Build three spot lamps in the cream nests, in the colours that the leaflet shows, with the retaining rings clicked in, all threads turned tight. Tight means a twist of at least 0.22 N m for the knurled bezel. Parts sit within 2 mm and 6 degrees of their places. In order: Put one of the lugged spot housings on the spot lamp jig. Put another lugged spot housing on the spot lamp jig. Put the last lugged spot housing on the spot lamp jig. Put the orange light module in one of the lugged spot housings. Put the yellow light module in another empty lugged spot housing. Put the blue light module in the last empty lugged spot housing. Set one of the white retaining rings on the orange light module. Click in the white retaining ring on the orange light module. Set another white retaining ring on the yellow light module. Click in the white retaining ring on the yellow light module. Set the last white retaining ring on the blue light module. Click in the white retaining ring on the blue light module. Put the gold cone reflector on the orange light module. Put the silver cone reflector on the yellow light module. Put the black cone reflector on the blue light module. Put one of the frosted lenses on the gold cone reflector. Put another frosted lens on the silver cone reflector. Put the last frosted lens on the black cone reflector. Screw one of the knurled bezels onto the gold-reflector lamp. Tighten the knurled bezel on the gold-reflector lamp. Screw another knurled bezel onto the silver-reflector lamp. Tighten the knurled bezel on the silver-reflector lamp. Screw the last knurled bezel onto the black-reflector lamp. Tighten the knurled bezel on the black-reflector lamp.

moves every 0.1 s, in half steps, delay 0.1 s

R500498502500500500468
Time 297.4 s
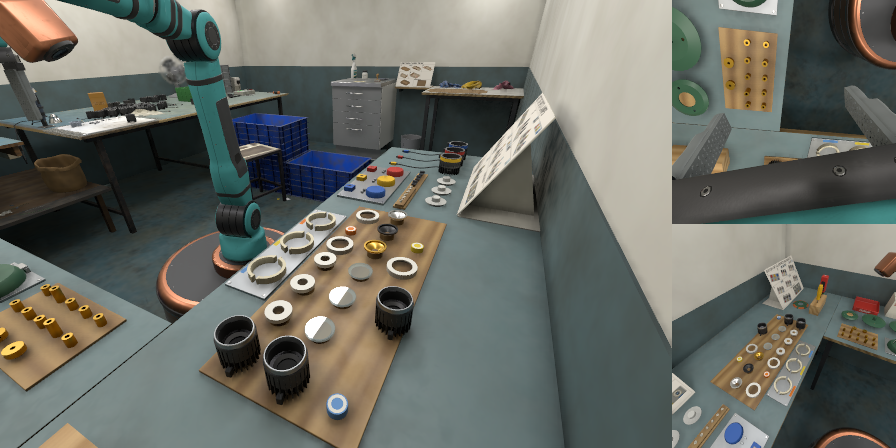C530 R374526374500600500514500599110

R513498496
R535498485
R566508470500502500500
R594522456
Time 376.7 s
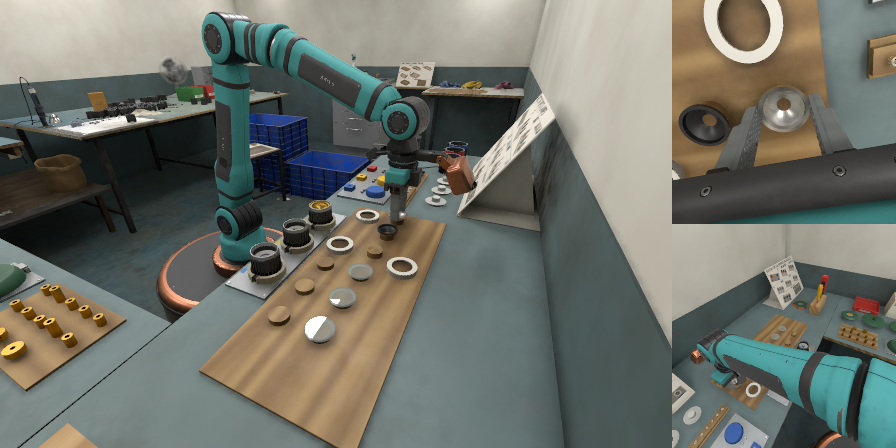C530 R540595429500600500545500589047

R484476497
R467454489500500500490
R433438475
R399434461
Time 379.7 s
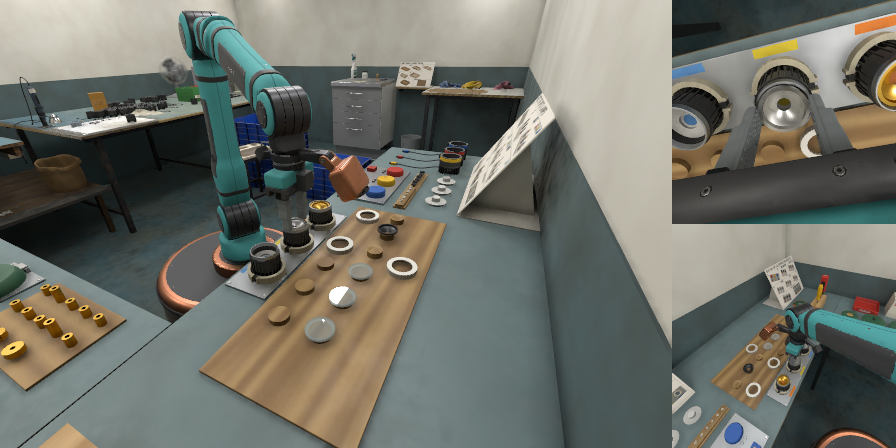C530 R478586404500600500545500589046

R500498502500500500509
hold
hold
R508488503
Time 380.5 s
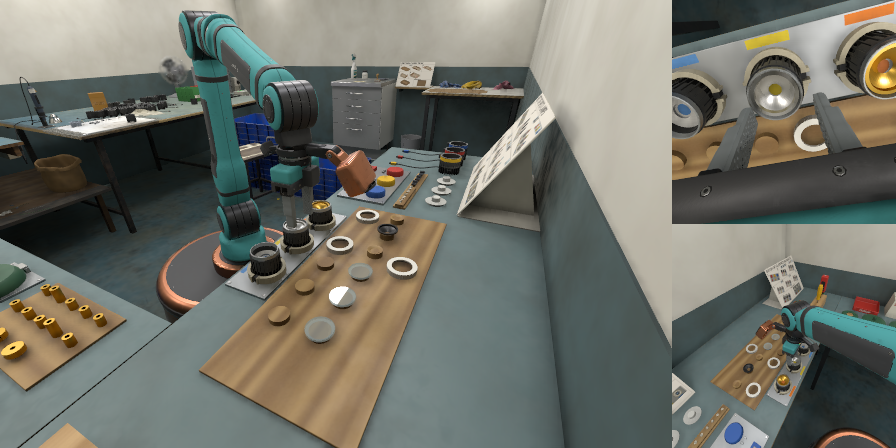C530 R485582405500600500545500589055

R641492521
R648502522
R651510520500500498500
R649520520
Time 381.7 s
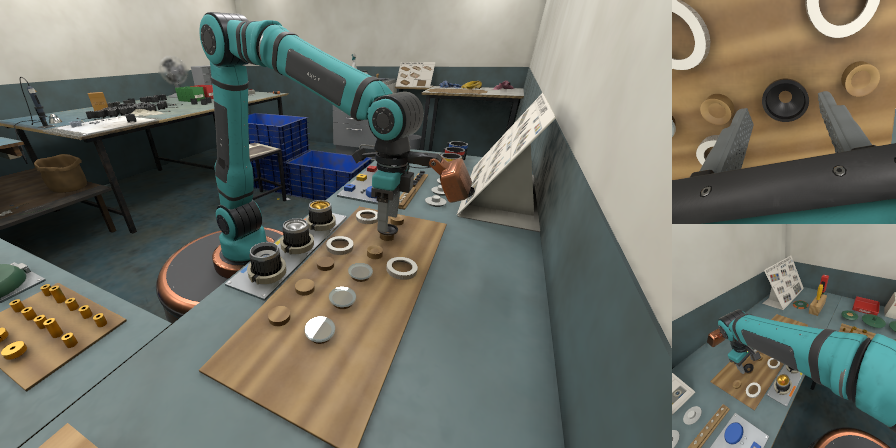C530 R531590411500600500545500589064

hold
R500508502
R500518502
R500524502
R500524502
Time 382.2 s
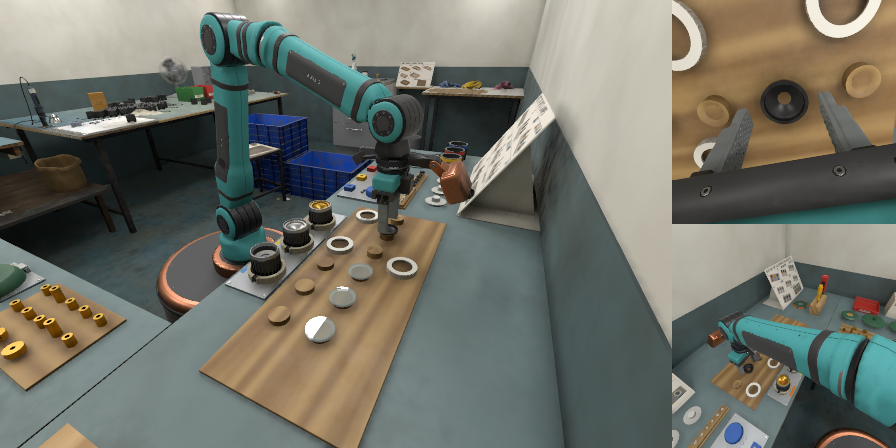C530 R531593411500600500545500589064

hold
hold
R498500502
R497498504500500500475
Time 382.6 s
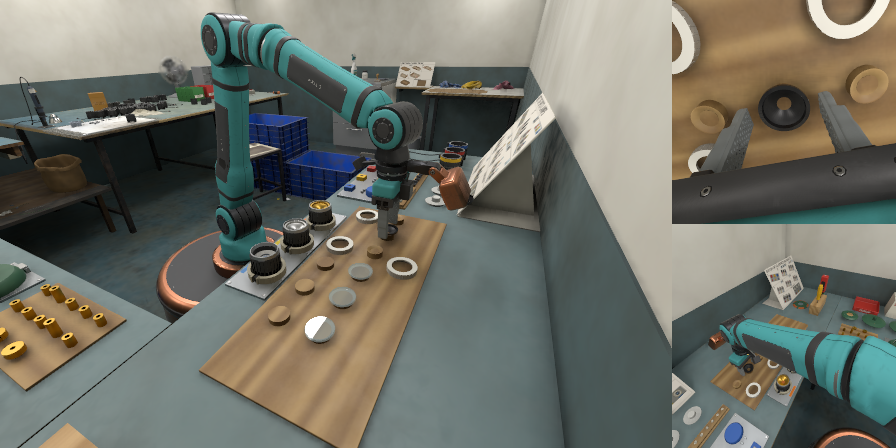C530 R531595411500600500545500589064

hold
hold
hold
R496494499
R486478496
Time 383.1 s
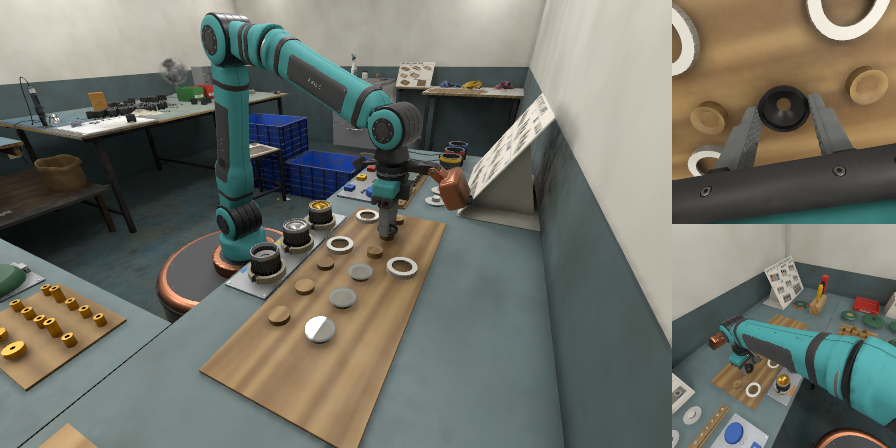C530 R531595411500600500545500589047

R471458489500500500490
R441444474
R411438459
R387444447
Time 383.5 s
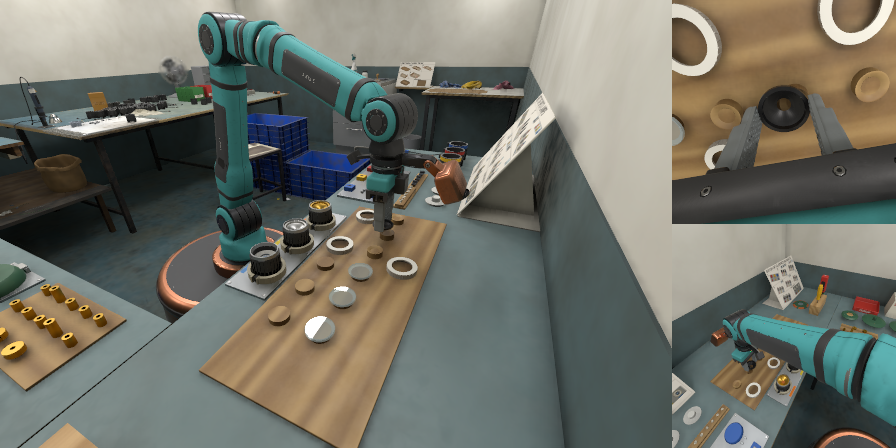C530 R524588408500600500545499589046

R375450443
R370456441
R366462440
R364466438
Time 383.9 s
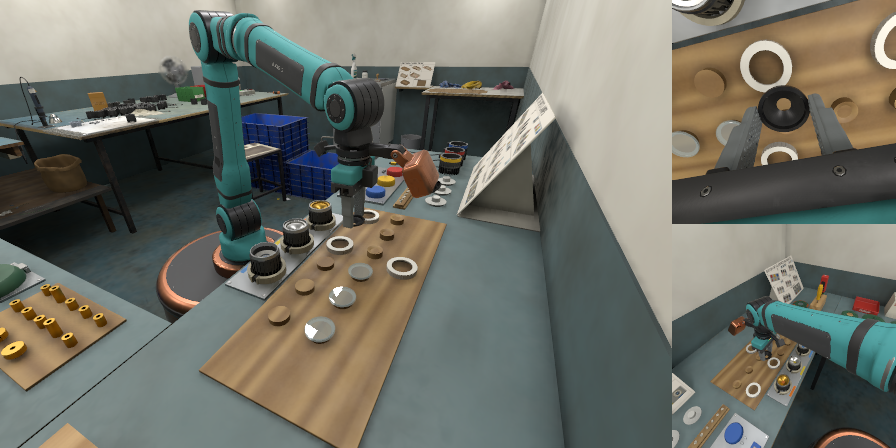C530 R505582399501600501545499589046

R362470437
R362476437
R362482437
R364492440
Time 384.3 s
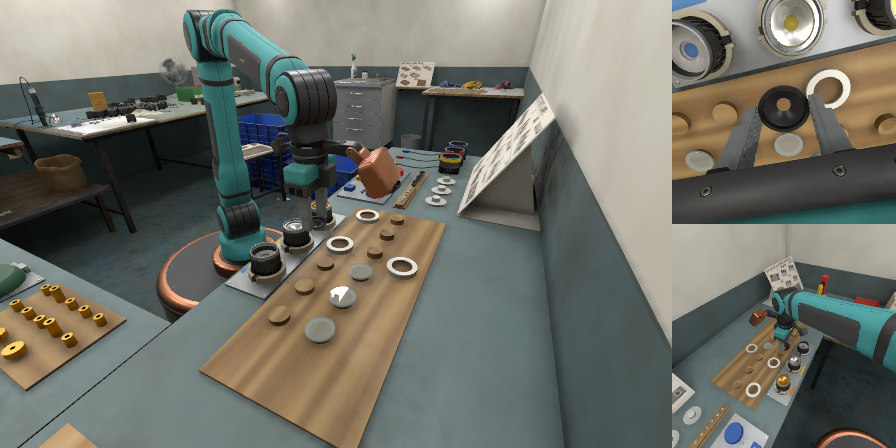C530 R485578389501600501545499589046

R369504443
R394518453
R424528468
R456524483
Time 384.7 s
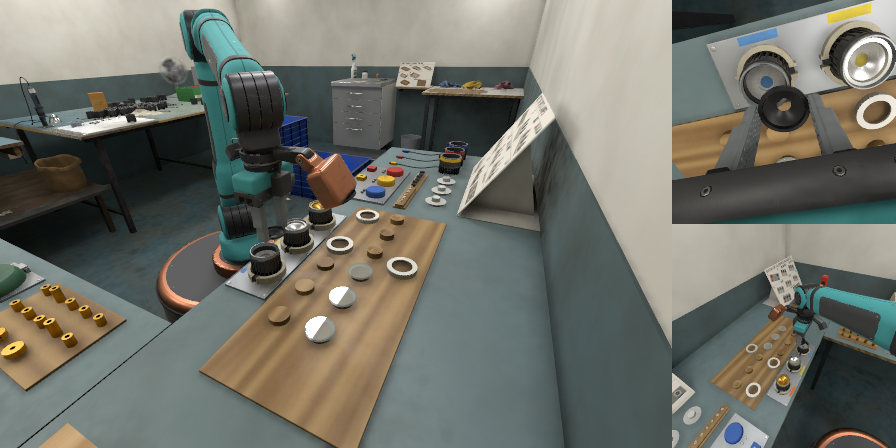C530 R468580381501600501546499589046

R479516493
hold
hold
hold
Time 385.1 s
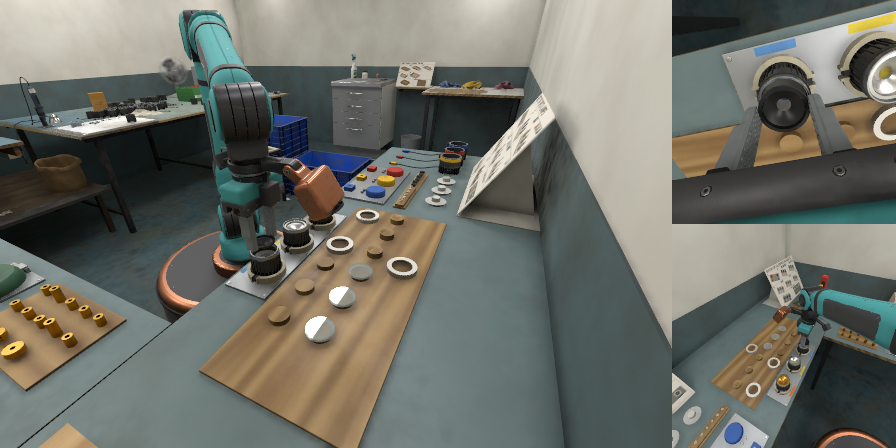C530 R466582380500600500545500589046

hold
R500506502
R500514502
R500520502
R500520502
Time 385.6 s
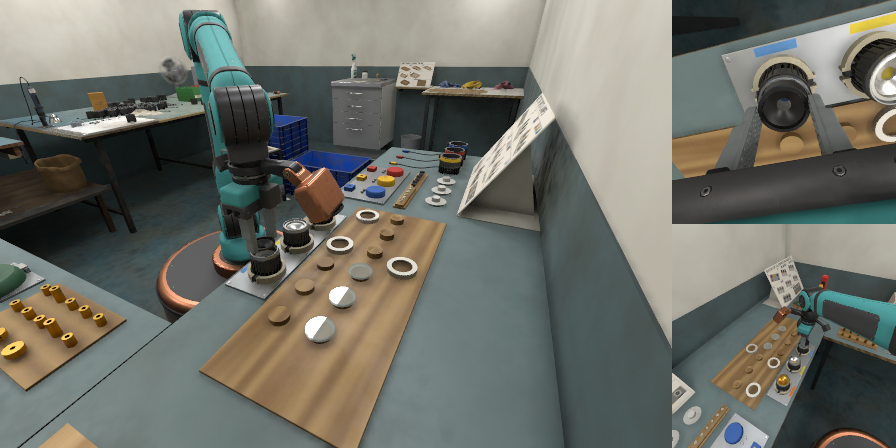C530 R466584380500600500545500589046

R499514504
hold
hold
R498498502
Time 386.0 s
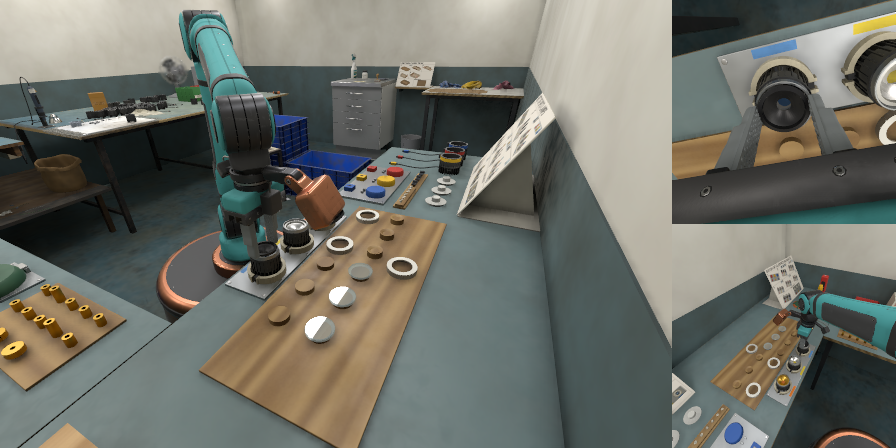C530 R466586380500600500545500589046

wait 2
R498498502498500500510
R498498502498500500509
hold
R500496502
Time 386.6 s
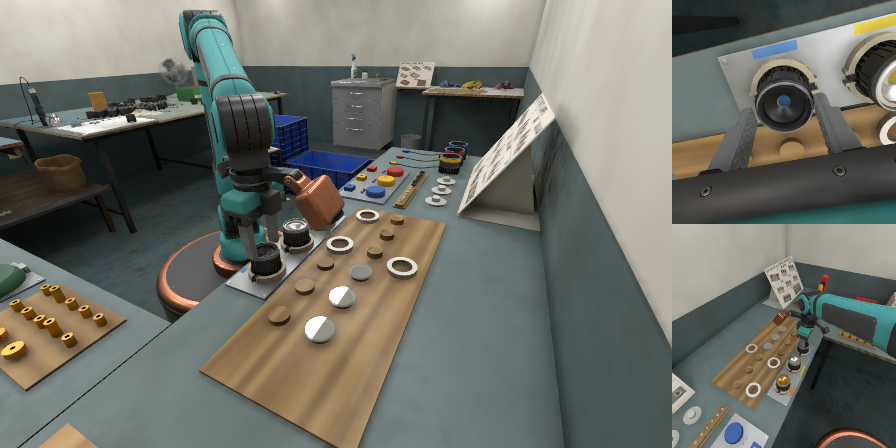C530 R466586380500600500545500589055

R509488495
R525472486
R553468470
R585474451
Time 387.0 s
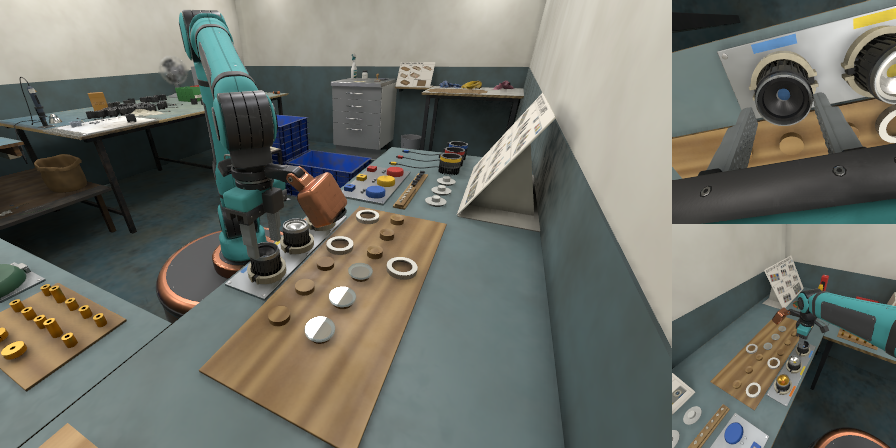C530 R469583378500600500546500589055

R612490435500500500509
R628508423
R632522422
R630536424
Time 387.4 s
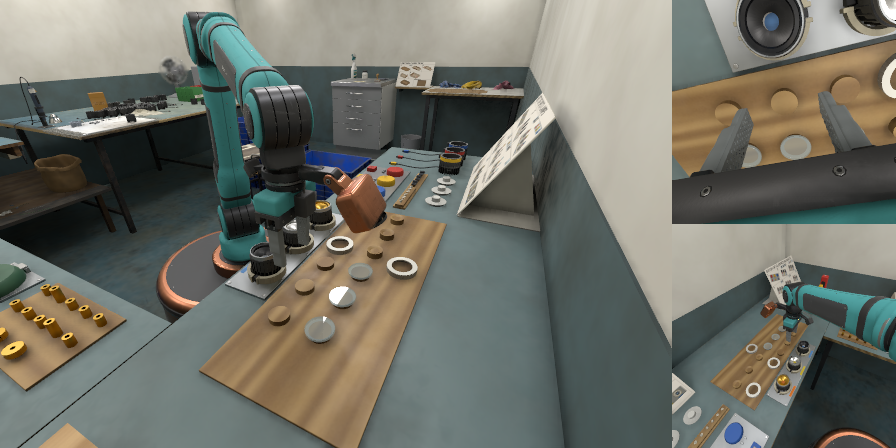C530 R486583367500600500546500589064

R614546435500500498500
R585550451
R553542470
R527526484
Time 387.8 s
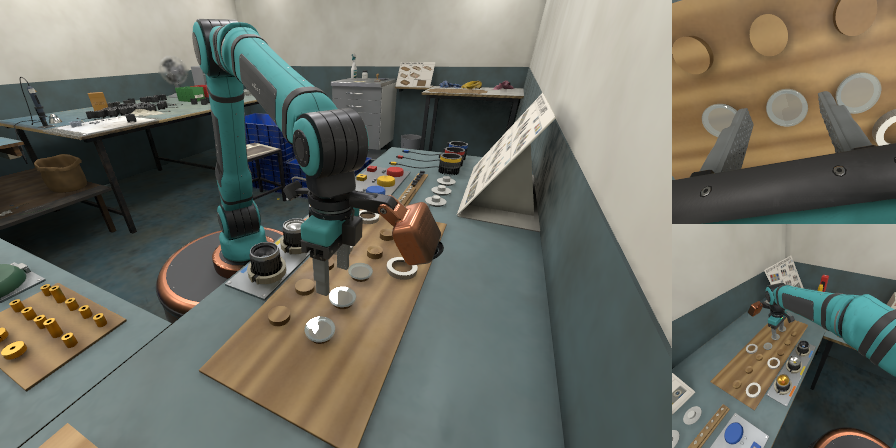C530 R502591358500600500546500589064

hold
hold
hold
hold
R497508504
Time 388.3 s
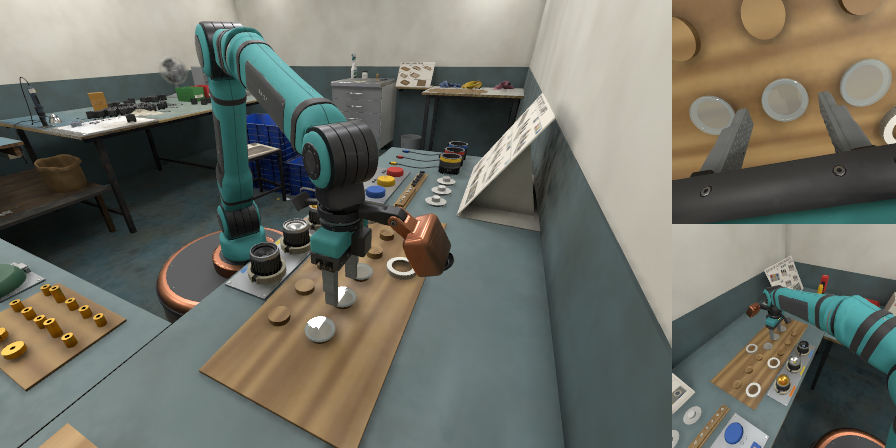C530 R503592357500600500546500589064

R497518504
R499524504
R500522502
R500514502
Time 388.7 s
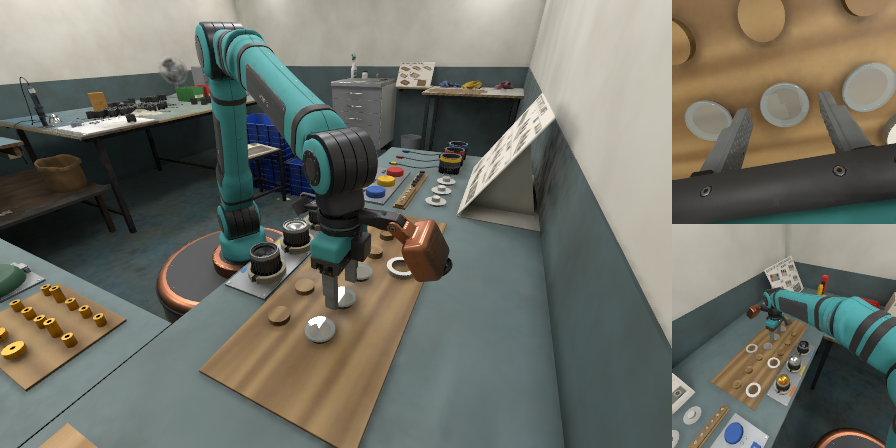C530 R503596358500600500546500589064

hold
hold
R498498502500500500475
hold
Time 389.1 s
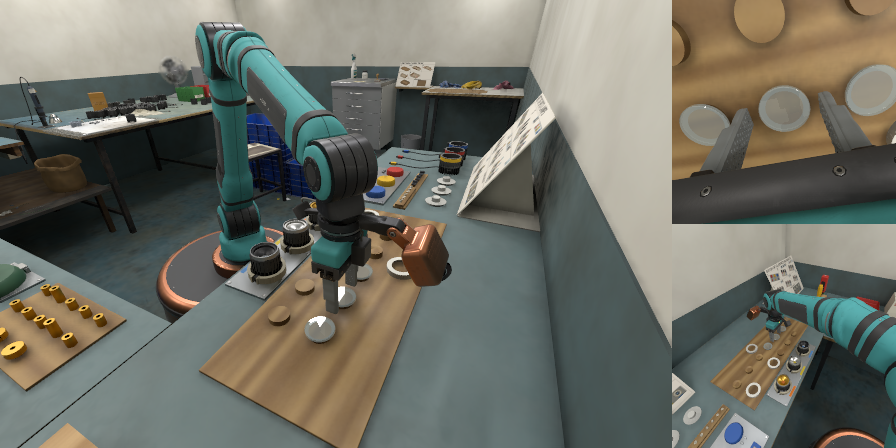C530 R503597358500600500546500589064

hold
hold
R499494504
R498476514
R495456532500500500490
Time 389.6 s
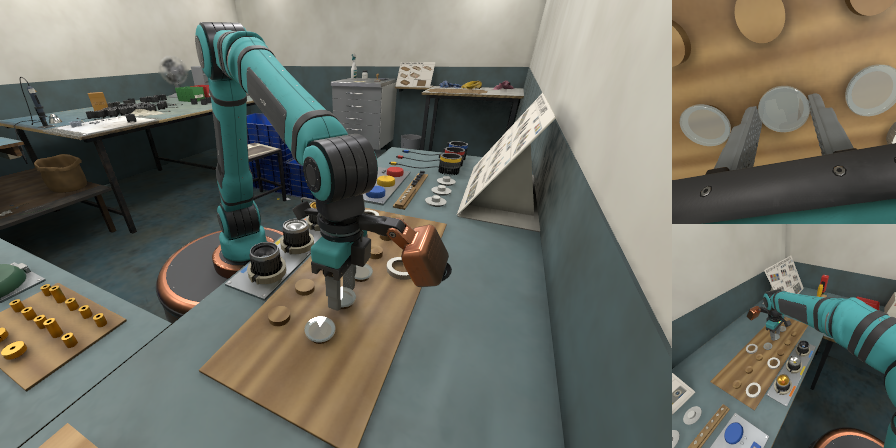C530 R503597358500600500546500589047

R488440565
R482436596
R478440624
R476446636
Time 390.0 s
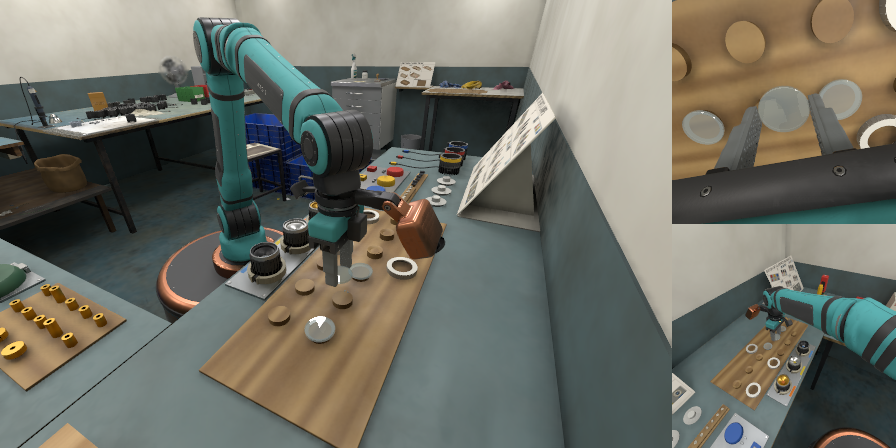C530 R501588369500600500545500589047

R473452644
R474458646
R472462647
R474466648
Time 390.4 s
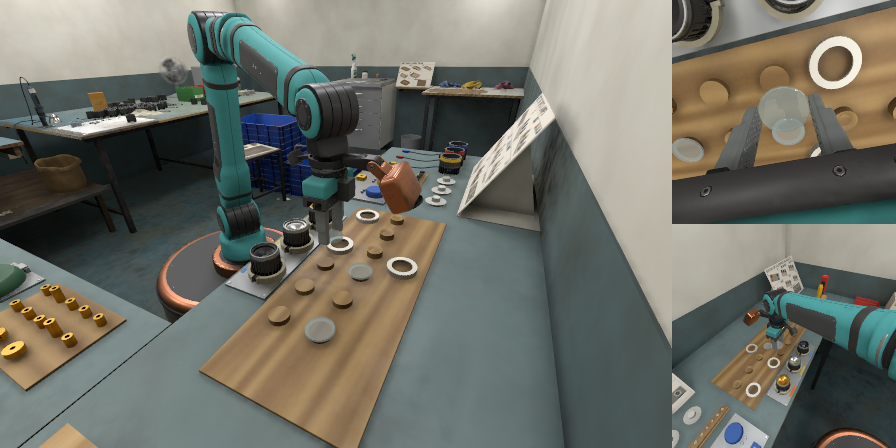C530 R497581391500600500545500589047

R472472647
R472478649
R472488647
R475498642
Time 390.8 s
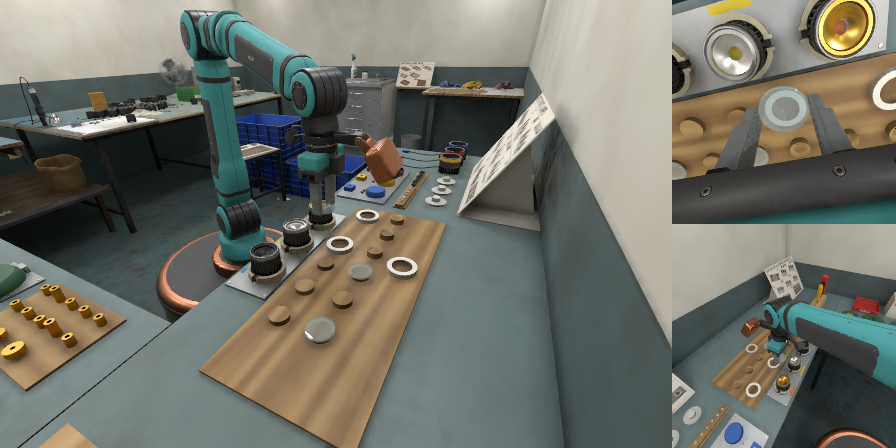C530 R493578413500600500545500589047

R480514614
R485524581
R490522547
hold
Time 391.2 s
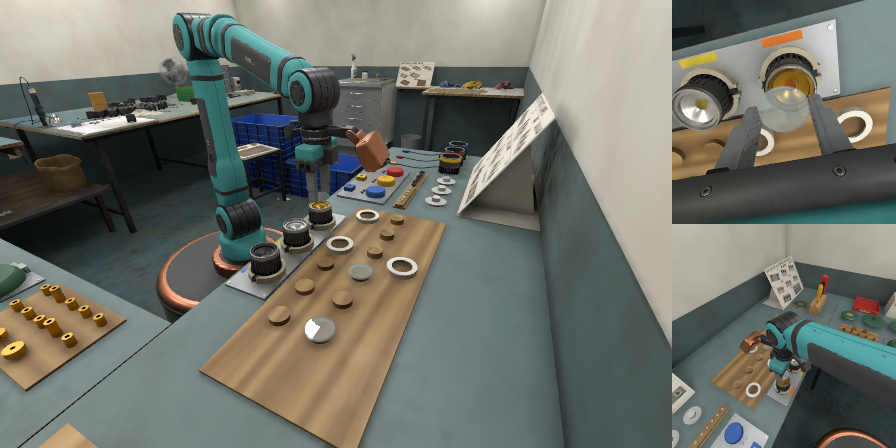C530 R491581428500600500545500589047

R496504510
hold
hold
R500506502
R500516502
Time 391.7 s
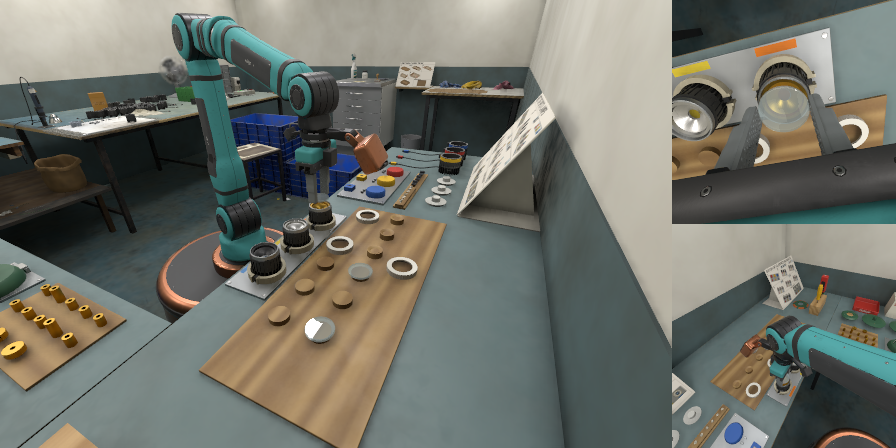C530 R491582429500600500546500589047

R500522502
R498522502
R498516502
hold
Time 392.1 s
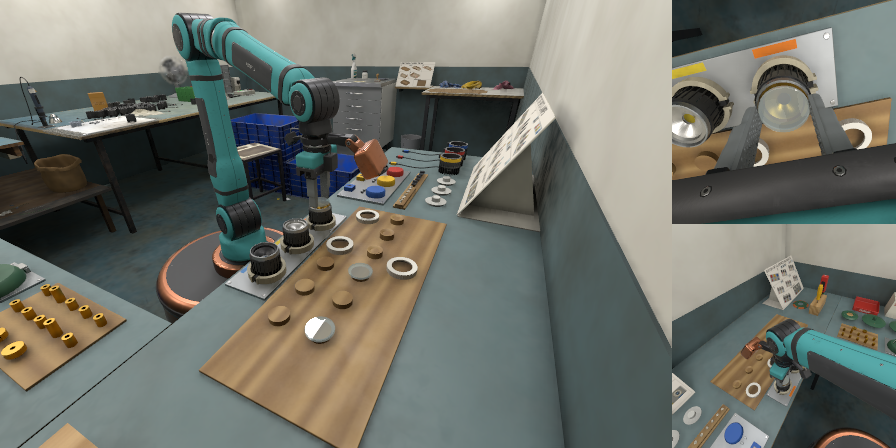C530 R491585429500600500546500589047

hold
hold
hold
R498496502498500500510
R498496502498500500509
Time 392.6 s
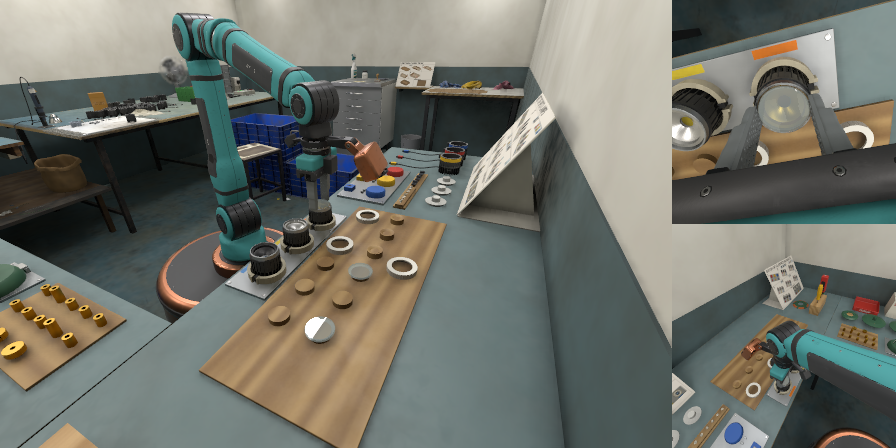C530 R491586429500600500546500589052

hold
R500498502500500500500
R503490494
R507478481
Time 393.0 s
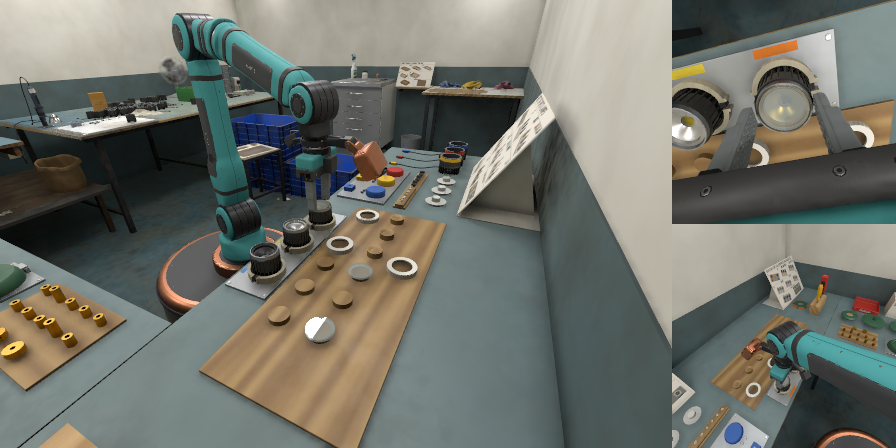C530 R491586429500600500546500589056

R518470454
R529472424
R541482395500500500509
R548494380
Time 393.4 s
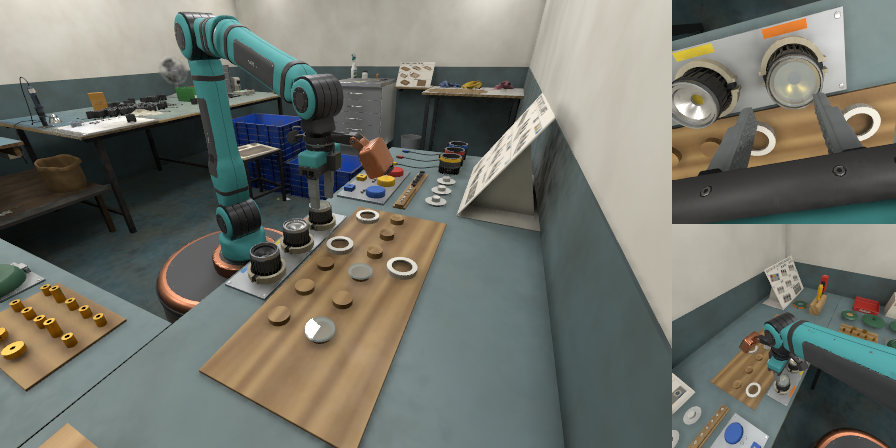C530 R494582419500600500546500589059

R549502372
R549510372
R549514372
R549520374
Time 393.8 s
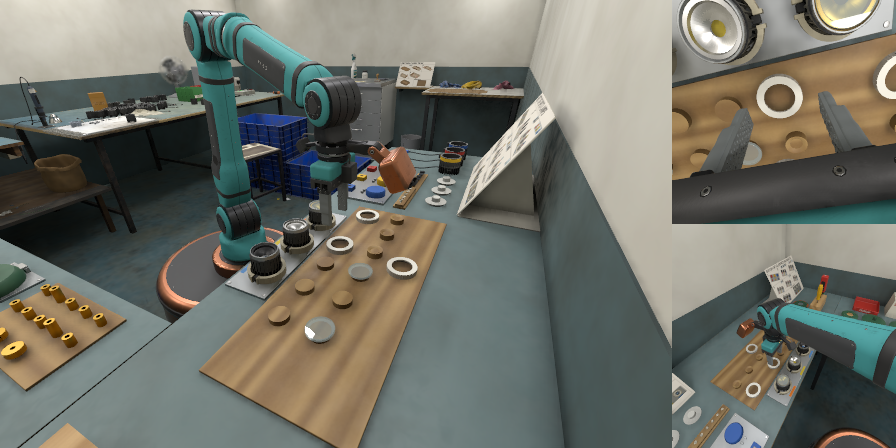C530 R502583400500600500545500589065

R548526376
R548534380
R541540397
R529542424
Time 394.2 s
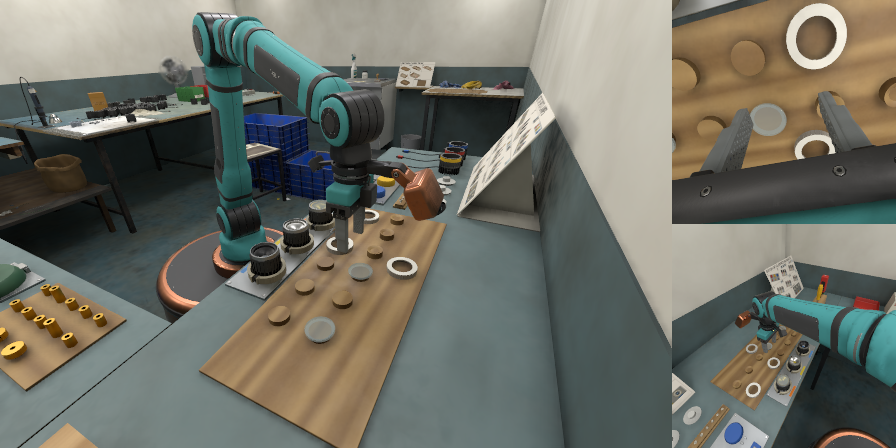C530 R510588381500600500546500589065

R518534454
R507520479
hold
hold
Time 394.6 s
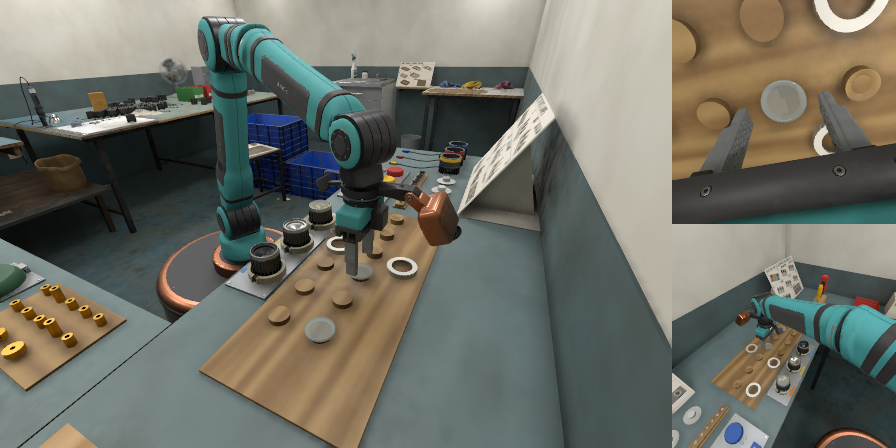C530 R512592376500600500546500589065

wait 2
R498508502
R498518502
R498524502
R500522502
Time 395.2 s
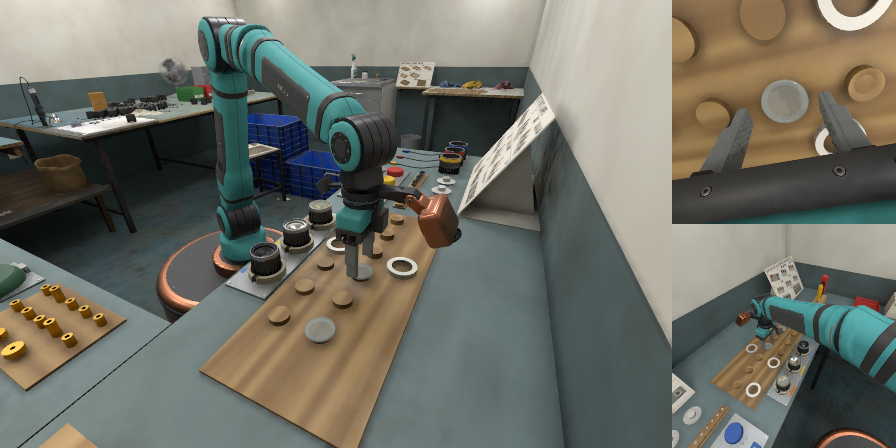C530 R512594375500600500546500589065

R500514502
hold
hold
R498498502500500500475
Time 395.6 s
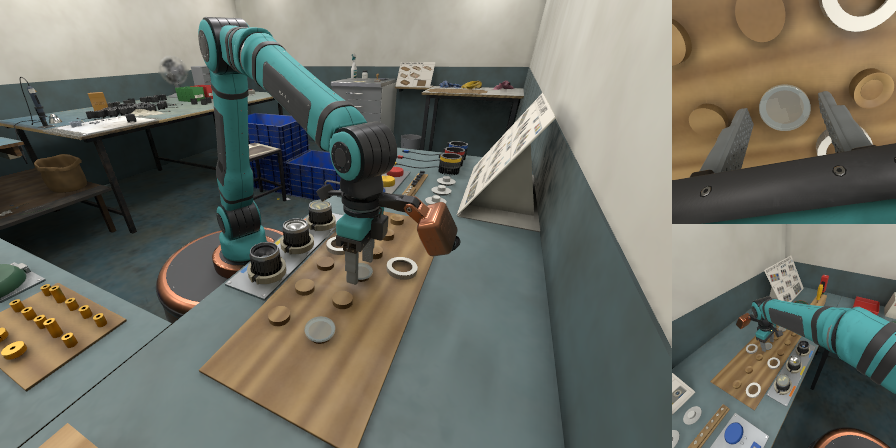C530 R512597375500600500546500589065

hold
hold
hold
R497494504
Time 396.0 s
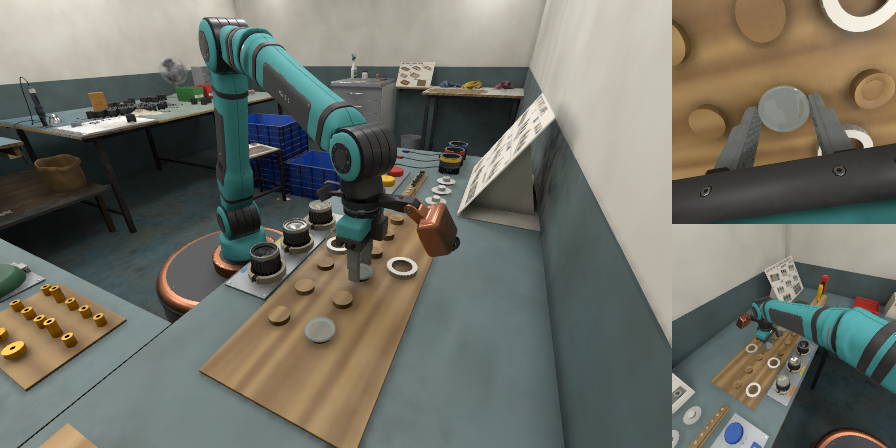C530 R512597375500600500546500589047

R492476509
R483456516500500500490
R460438534
R437430555
R416434571
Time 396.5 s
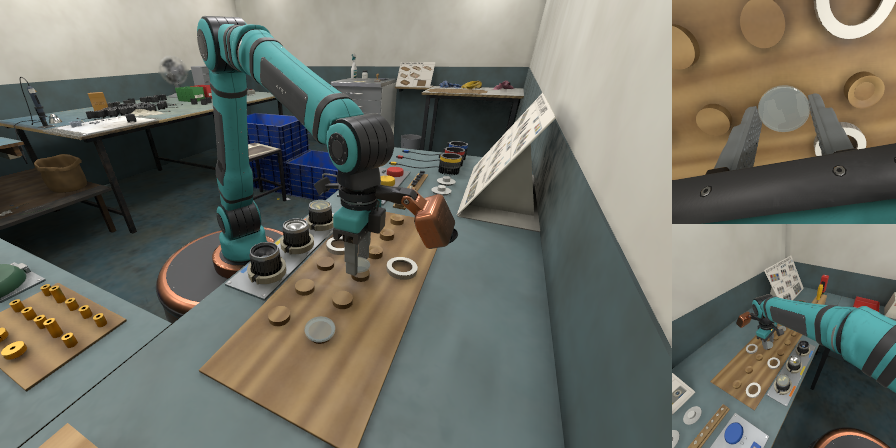C530 R509591378500600500545500589047

R404438582
R399448587500500500500
R397456589
R397468589
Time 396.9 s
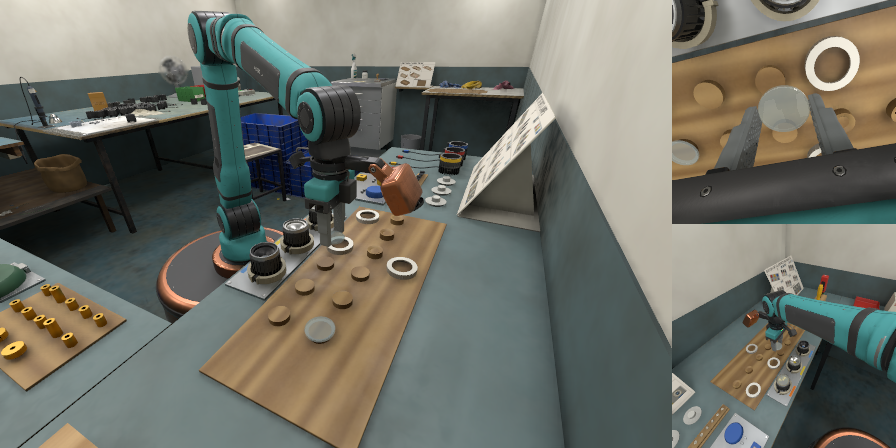C530 R495582389500600500545500589047

R401480585
R418498570
R441510551
R467514529
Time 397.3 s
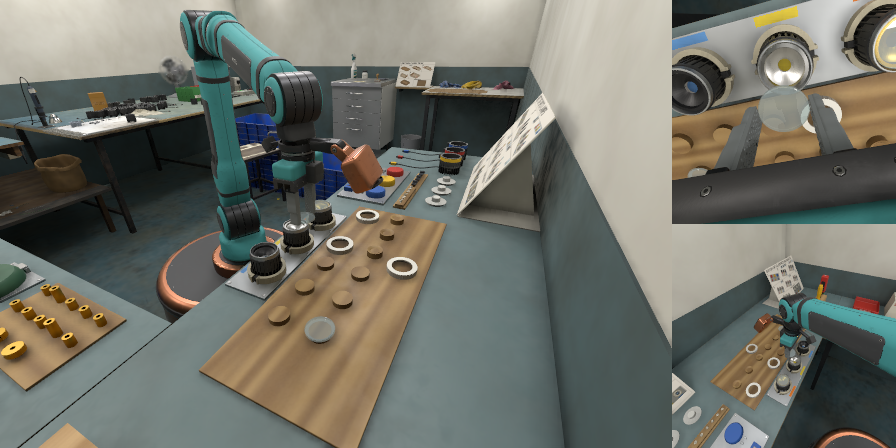C530 R481580401501600500545500589047

R483508516
R493502507
hold
hold
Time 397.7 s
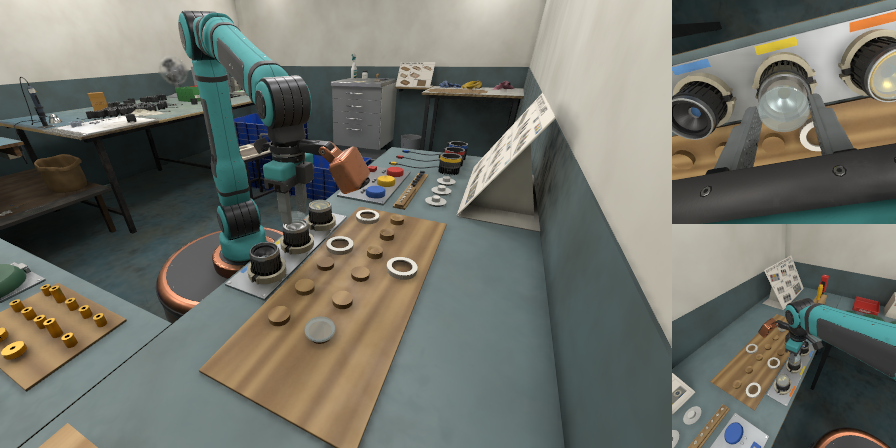C530 R478582404500600500545500589047

hold
R498506502
R497516504
R499522504
R499522504
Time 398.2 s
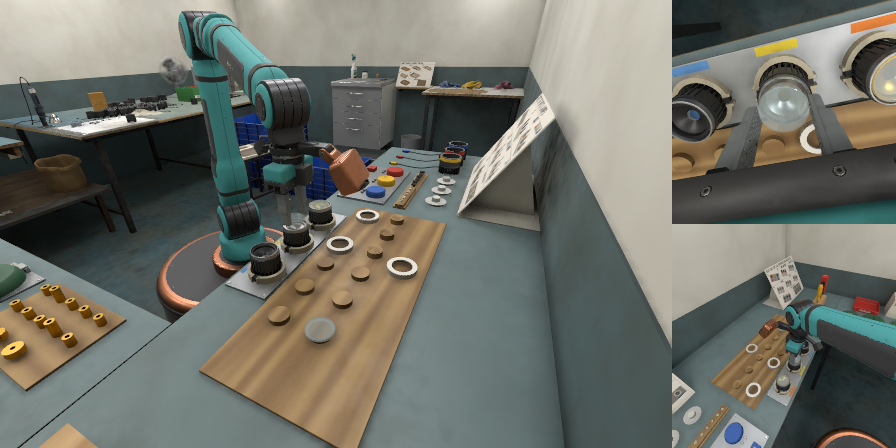C530 R478584404500600500545500589047

R500514502
hold
hold
hold
